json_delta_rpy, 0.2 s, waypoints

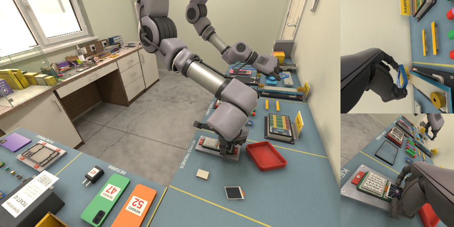R 328 -231 22, 0 0 -100, -10 100 0, 19, tips 16 22 108, 23 68 109, 5 44 73, -11 40 65, -27 38 59. L 345 249 112, 40 66 -64, -89 44 -11, 27, tips 16 -17 124, 23 -74 126, 5 -45 62, -12 -43 56, -28 -40 51. Base. Camera 464 -631 464, -58 58 -57, 76 65 -10

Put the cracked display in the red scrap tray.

{"right": {"position": {"x": 0.0, "y": 0.0, "z": 2.0}, "grip": 0.03, "thumb": {"thumb_x": 0.0, "thumb_y": 3.8, "thumb_z": -0.7}, "index": {"index_x": 0.0, "index_y": -4.0, "index_z": -0.8}, "middle": {"middle_x": 0.0, "middle_y": 0.0, "middle_z": -3.0}, "ring": {"ring_x": 0.0, "ring_y": 0.0, "ring_z": -3.0}, "little": {"little_x": 0.0, "little_y": 0.0, "little_z": -2.2}}, "left": {"position": {"x": -0.1, "y": 0.1, "z": 0.1}, "rotation": {"roll": -0.3, "pitch": -0.1, "yaw": 0.3}, "grip": 0.12, "thumb": {"thumb_x": 3.4, "thumb_y": -23.5, "thumb_z": -5.1}, "index": {"index_x": -1.9, "index_y": 23.5, "index_z": -6.3}, "middle": {"middle_x": 0.0, "middle_y": 0.8, "middle_z": 0.7}, "ring": {"ring_x": 0.2, "ring_y": 0.8, "ring_z": 0.7}, "little": {"little_x": 0.3, "little_y": 0.3, "little_z": 0.4}}, "base": {"forward": -0.1, "left": -0.1, "turn_left": 0.0}}
